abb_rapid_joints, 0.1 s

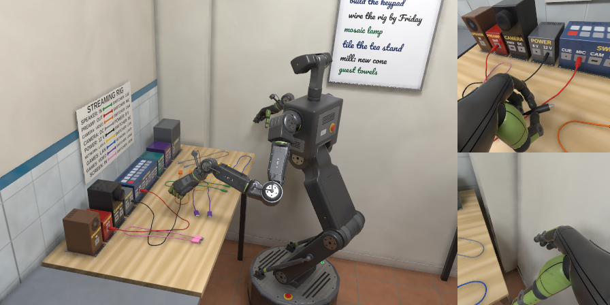R joints 19 17 4 127 29 -100 41, 468 -214 981, 13 46 -88, 95 -30 -2, 96, tips 15 -12 123, 21 106 124, 4 106 125, -13 107 122, -28 104 102. L joints -29 37 44 112 30 -67 64, 329 589 879, 42 -15 -90, -31 -95 1, 0, tips 18 -35 106, 20 -56 108, 7 -45 63, -10 -43 56, -22 -42 51. Torso joints 441. Base. Camera -856 1654 1826, 58 -70 -42, -75 -66 4
T_ROB_R: MoveAbsJ [18.7,17.5,4.3,126.6,28.9,-99.8,40.9], vmax, fine, tool0;
T_ROB_R: g_MoveTo 96.0;
T_ROB_R: Set_thumb [15.0,-12.1,123.1];
T_ROB_R: Set_index [21.1,105.7,124.2];
T_ROB_R: Set_middle [4.0,106.4,125.3];
T_ROB_R: Set_ring [-12.5,106.7,121.6];
T_ROB_R: Set_little [-28.2,104.4,102.2];
T_ROB_L: MoveAbsJ [-28.6,37.1,44.2,112.2,30.4,-66.5,64.4], vmax, fine, tool0;
T_ROB_L: g_MoveTo 0.3;
T_ROB_L: Set_thumb [17.8,-34.9,106.1];
T_ROB_L: Set_index [20.1,-55.6,107.9];
T_ROB_L: Set_middle [6.5,-44.7,62.6];
T_ROB_L: Set_ring [-9.8,-43.1,55.7];
T_ROB_L: Set_little [-21.9,-41.8,51.0];
Set_torso [441.1];
Set_base [0.0,0.0,0.0];

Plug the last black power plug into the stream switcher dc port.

T_ROB_R: MoveAbsJ [18.7,17.5,4.3,126.5,28.9,-99.8,40.8], vmax, fine, tool0;
T_ROB_R: Set_thumb [14.9,-12.0,123.1];
T_ROB_R: Set_ring [-12.6,106.7,121.6];
T_ROB_R: Set_little [-28.2,104.3,102.2];
T_ROB_L: MoveAbsJ [-18.6,37.2,34.9,112.0,17.4,-75.1,76.4], vmax, fine, tool0;
T_ROB_L: g_MoveTo 0.0;
T_ROB_L: Set_thumb [20.6,-50.0,97.6];
T_ROB_L: Set_index [21.8,-41.6,98.8];
T_ROB_L: Set_middle [6.5,-44.5,63.1];
T_ROB_L: Set_ring [-9.9,-42.7,55.8];
T_ROB_L: Set_little [-21.4,-41.1,51.3];
